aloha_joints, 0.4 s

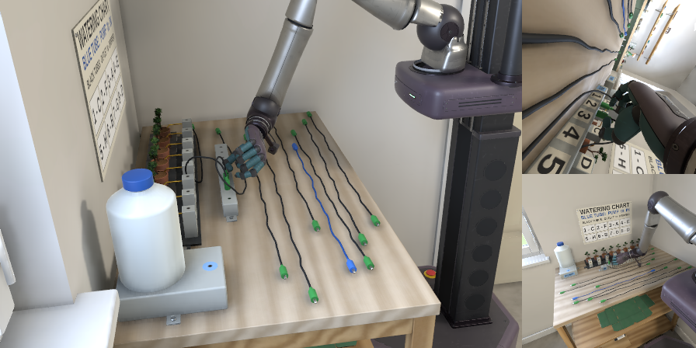R joints -2 66 -4 91 -73 -68 -53, 633 175 916, 83 42 -37, -45 89 -1, 14, tips 17 26 106, 17 66 108, 7 43 73, -10 40 62, -21 39 56. Torso joints 771. Base. Camera 682 1354 1493, -9 -89 -44, -99 13 -5
[-0.032, 1.147, -0.072, 1.591, -1.283, -1.181, -0.920, 0.14, 0.017, 0.026, 0.106, 0.017, 0.066, 0.108, 0.007, 0.043, 0.073, -0.010, 0.040, 0.062, -0.021, 0.039, 0.056, 0.771, 0.000, 0.000, 0.000]

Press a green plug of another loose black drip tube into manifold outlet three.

[-0.025, 1.123, -0.077, 1.629, -1.288, -1.193, -0.932, 0.12, 0.018, 0.028, 0.107, 0.017, 0.066, 0.108, 0.007, 0.043, 0.074, -0.010, 0.040, 0.065, -0.021, 0.039, 0.060, 0.771, 0.000, 0.000, -0.001]
